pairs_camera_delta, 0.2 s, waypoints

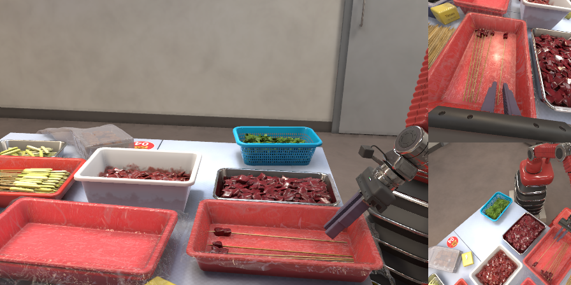R 278 207 1178, -63 72 30, 10 -31 95, 18. Camera 613, 2 -94 -33

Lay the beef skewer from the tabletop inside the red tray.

position x=+4 y=-41 z=-10 rotation rx=-1.4 ry=-0.2 rz=+0.5 grip=+40
